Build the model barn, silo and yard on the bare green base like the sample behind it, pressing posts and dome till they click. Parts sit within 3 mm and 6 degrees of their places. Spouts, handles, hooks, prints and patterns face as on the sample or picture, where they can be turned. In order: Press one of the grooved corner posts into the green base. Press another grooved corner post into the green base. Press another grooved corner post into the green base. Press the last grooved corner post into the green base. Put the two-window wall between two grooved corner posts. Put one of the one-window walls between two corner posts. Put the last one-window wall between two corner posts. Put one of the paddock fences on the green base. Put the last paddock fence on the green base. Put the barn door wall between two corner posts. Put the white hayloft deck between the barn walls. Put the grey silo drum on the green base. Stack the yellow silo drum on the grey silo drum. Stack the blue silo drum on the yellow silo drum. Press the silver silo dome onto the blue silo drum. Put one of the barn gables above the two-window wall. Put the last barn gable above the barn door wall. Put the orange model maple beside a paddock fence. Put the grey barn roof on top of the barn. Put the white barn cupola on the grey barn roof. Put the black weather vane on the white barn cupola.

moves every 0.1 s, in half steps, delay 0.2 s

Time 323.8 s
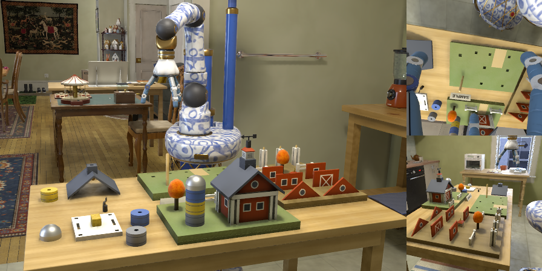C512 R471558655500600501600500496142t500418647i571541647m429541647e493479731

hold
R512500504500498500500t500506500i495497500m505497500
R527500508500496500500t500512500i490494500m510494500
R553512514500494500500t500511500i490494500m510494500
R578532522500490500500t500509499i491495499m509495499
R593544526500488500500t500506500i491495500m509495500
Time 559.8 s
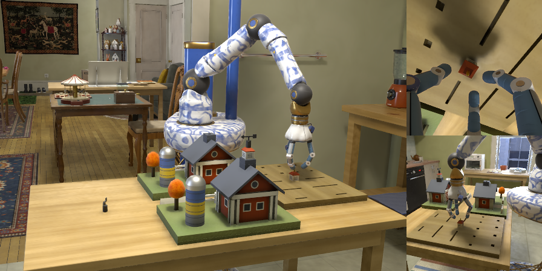C512 R588610639500600501532501405046t500453646i520511646m480511646e555491686

Rt500502500
hold
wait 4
R502512500
R504524501
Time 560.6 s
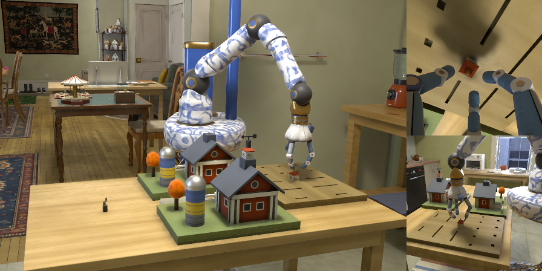C512 R588610639500600501533501406042t500459646i520511646m480511646e555491686

R502534498
R500538498
R498538500
R500532502
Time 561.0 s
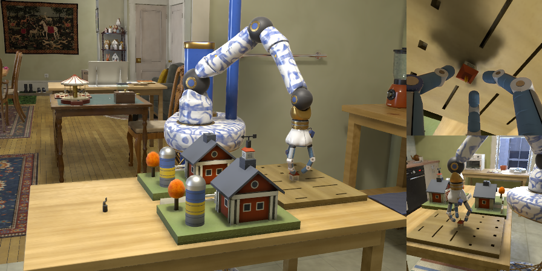C512 R589615639500600501533501406042t500459646i520511646m480511646e557493684

R500518500
R500506500
hold
hold
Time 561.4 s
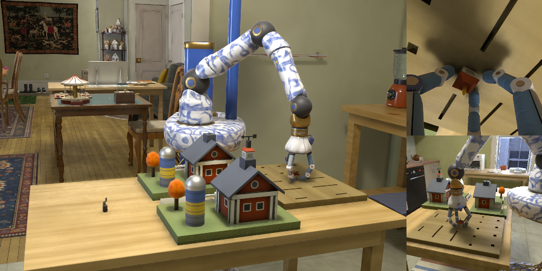C512 R589621639500600501533501406042t500459646i520511646m480511646e559497682

Rt500510500i491495500m509496500
Rt500511500i491495501m509495501
Ri490494500m510494500
Ri491495498m510494498
Rt500504500i491495498m508495498
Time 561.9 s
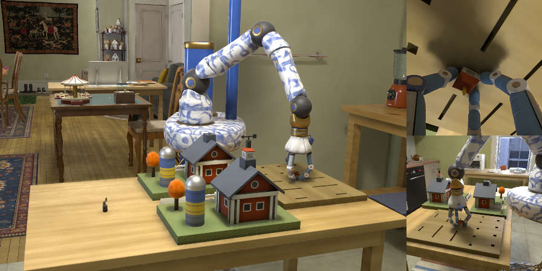C512 R589621639500600501533501406029t500466647i514508647m485509647e559497682

Rt500506500i489492496m511493496
Rt500508499i488491494m512492494
Rt500510497i488490492m513490492
Rt500512496i488490491m513490491
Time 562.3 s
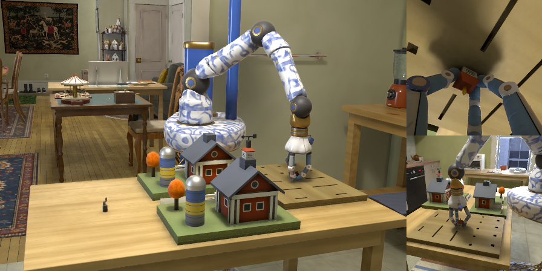C512 R589621639500600501533501406017t500468648i506505647m493505647e559497682

Rt500514494m508494494
Rt500516493i490492491m508494493
hold
hold
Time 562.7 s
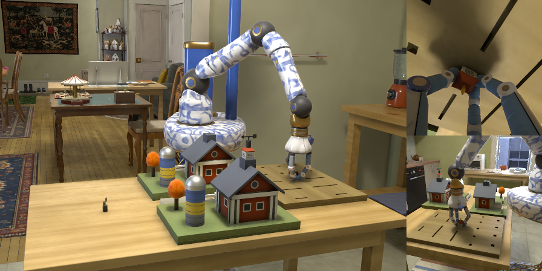C512 R589621639500600501533501406015t500467648i506503647m494503647e559497682

R500496500
R500492500
R498480500
R494466499
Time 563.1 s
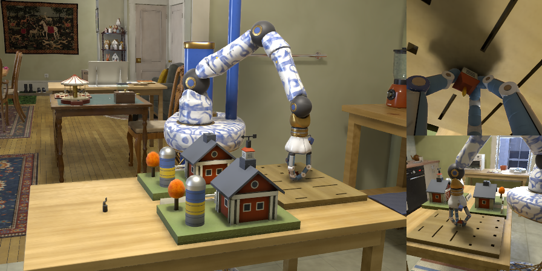C512 R589621639500600501533501406015t500469646i506505645m494505646e559497682

R472450496
R446440494500498500500
R425438491
R415440489e446446512
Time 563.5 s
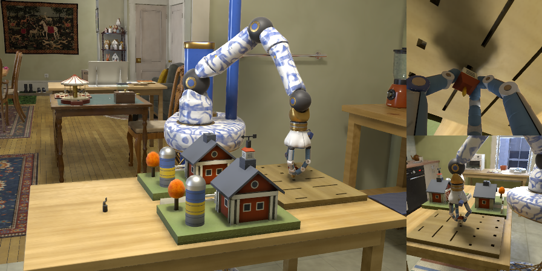C512 R587614639500600501533501406015t500469646i506505645m494505646e555492684

R411440487
R411440489
R411440489502498502500
R411442489
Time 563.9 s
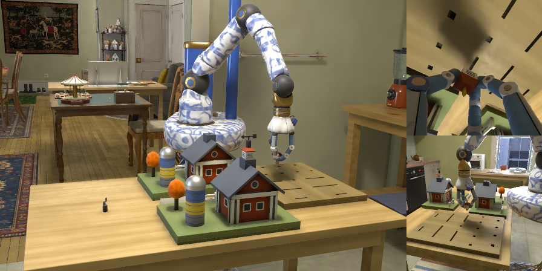C512 R570602637501600501534500406015t500469646i506505645m494505646e543480686

R411442489
R409440489
R409440489502500502500
R411442489
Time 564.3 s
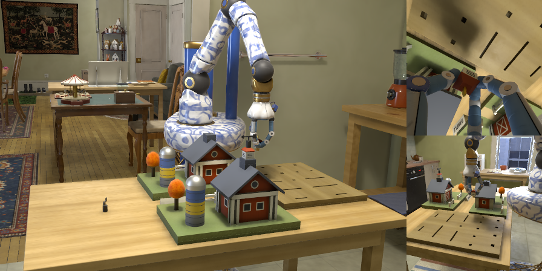C512 R552589635501600501535501406015t500469646i506505645m494505646e529471689

R411442487502498502500
R409444487
R405454488
R405470488502500500500
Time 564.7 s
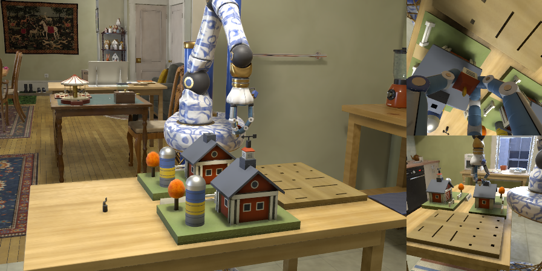C512 R533577633501600502535501406015t500469646i506505645m494505646e515465694

R425492489
R451508493
R476510497
R490504499
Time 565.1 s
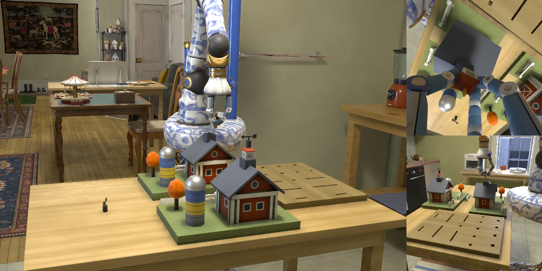C512 R515571631501600502536502407015t500469646i506505645m494505646e507463696

R498500500500500502500
R500500500
hold
R500502500
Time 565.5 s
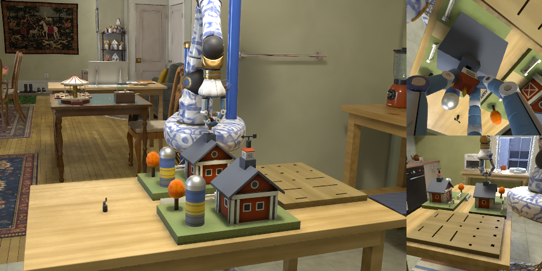C512 R512572630500600503536502407015t500469646i506505645m494505646e507464695

R500510502
R500520502498498500500
R500524502
R500522500
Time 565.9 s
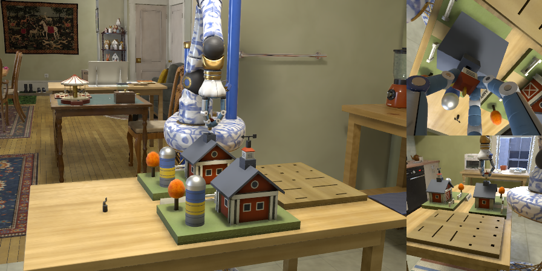C512 R512573630500600502536502407015t500469646i506505645m494505646e507464695

hold
R500504500
hold
hold
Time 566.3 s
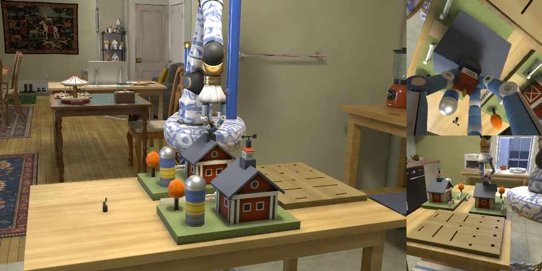C512 R512577630500600502537502407015t500469646i506505645m494505646e509464693

R500510500
R500518500e518506490
Re515504492
R500504500
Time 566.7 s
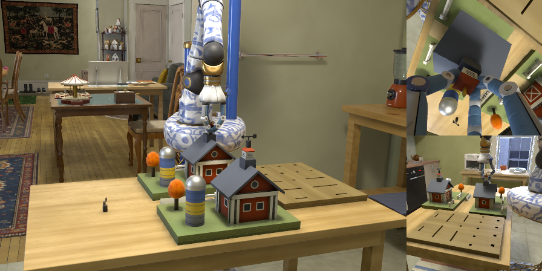C512 R512578631500600502537501407015t500469646i506505645m494505646e509464693

hold
R500500500
hold
hold
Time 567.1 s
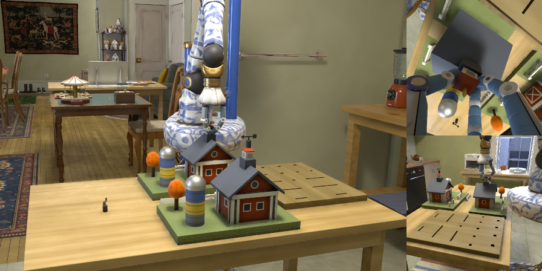C512 R512579631500600502537502407015t500469646i506505645m494505645e511465692

Rt500492500i509505500m490505500
Rt500485500m491505499
Rt500480499i509505499m491505499
Rt500491500i510505499m489506500
Rt500502500i508504501m493504501
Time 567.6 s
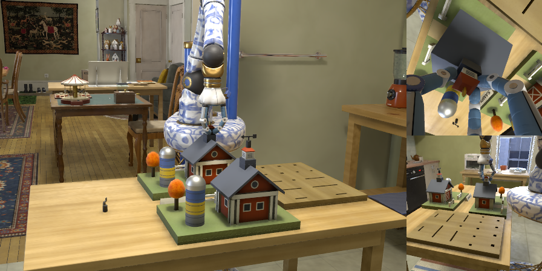C512 R512579630500600502537501407031t500459646i512508645m487508644e511465692

Rt500507501i505502502m496502502
Ri502500502m500500502
Rm501499501
hold
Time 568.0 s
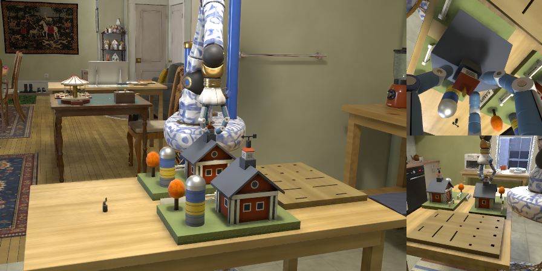C512 R512579631500600502537501407044t500457646i520512645m479513646e511465692

hold
R500486500
R500470500
R500462500
R500464500
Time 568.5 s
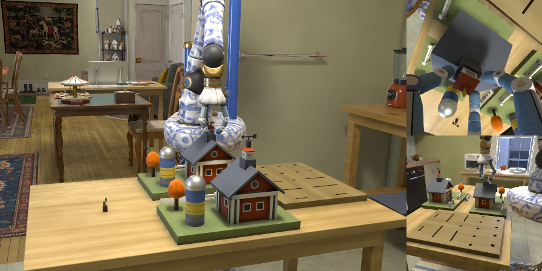C512 R512578630500600502537501407042t500459646i520512646m480512646e510465693

R500478500
hold
hold
hold
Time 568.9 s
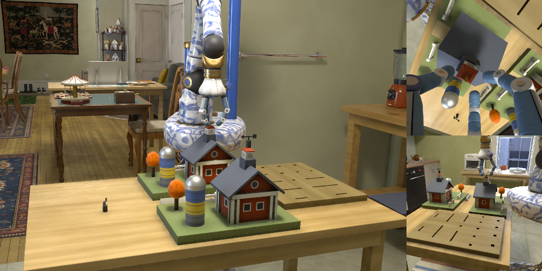C512 R512571630500600501537501407042t500459646i520512646m480512646e507463697

R496476497t500505500
R489458492500496500500t500511500
R464468472500484500500t500511500
R437494450500472500500t500511500
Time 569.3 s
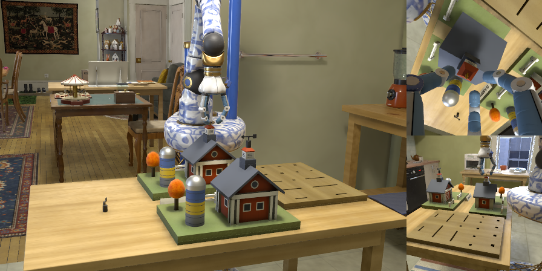C512 R511568630500600501537501407040t500461646i520512646m480512646e506463697

R422522438500466500500t500502499i496498499m504497499
R418542437500464500500t500512496i483490492m517490492
R418552437498462502500t500504501i501500501m499500501
R419556435498462502500t500501501m494503502
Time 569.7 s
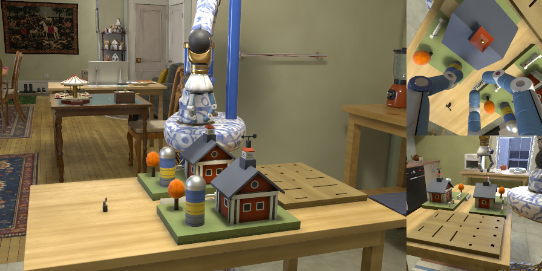C512 R498568620501600502554501416030t500472646i518510645m483510646e508465691

R418556437498464500500t500499502
R418556437498464500500
R418554437498462502500e472552417
R420554438498462502500e465556422
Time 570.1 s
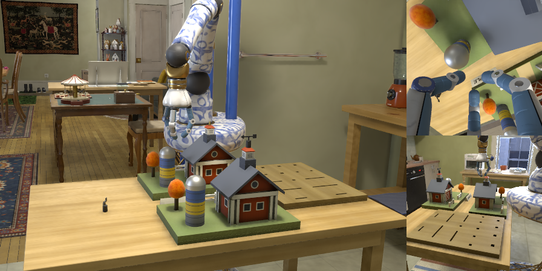C512 R482580607501600502575501433029t500476646i519511647m481511646e508473672

R420554438498464500500e454558427
R418556437498464500500
R418556437498464500500
R420556438496464499500
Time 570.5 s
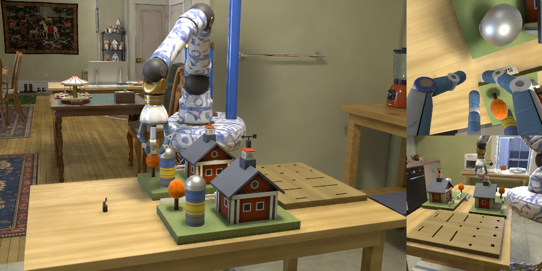C512 R465591595501600502589500455030t500477647i520511647m480511646e500484655

R420554438496462501500
R420554438496462501500
R422554438498464500500
R426554441498466500500
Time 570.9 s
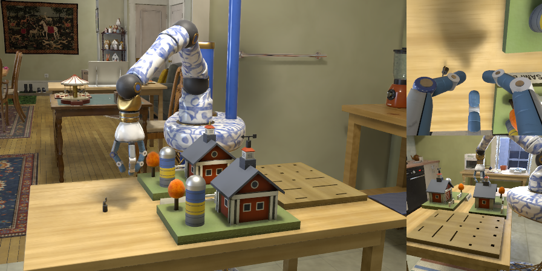C512 R448602582501600501598500481030t500477647i520511647m480511646e487499643

R442550453498474502500
R464542470496484501500
R484526484496492499500
hold
